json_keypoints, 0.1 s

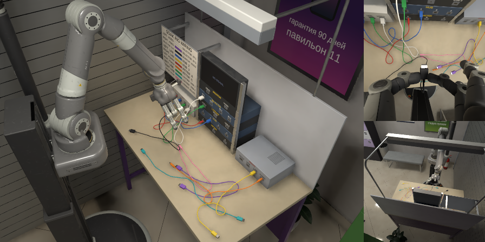R 508 145 268, 23 -7 -97, 15 -98 11, 12, tips 0 -19 158, 30 94 176, 0 16 161, -30 95 177. Camera 146 -994 1338, 25 68 -69, 94 -35 0
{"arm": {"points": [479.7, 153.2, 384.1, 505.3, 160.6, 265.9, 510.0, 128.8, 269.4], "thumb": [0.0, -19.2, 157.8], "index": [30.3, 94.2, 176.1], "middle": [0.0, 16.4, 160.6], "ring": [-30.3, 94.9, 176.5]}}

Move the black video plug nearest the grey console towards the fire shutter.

{"arm": {"points": [468.1, 172.3, 391.5, 493.1, 177.8, 273.8, 498.9, 158.8, 275.8], "thumb": [0.0, -11.9, 154.2], "index": [30.3, 95.1, 175.9], "middle": [0.0, 4.3, 154.4], "ring": [-30.3, 95.3, 176.0]}}
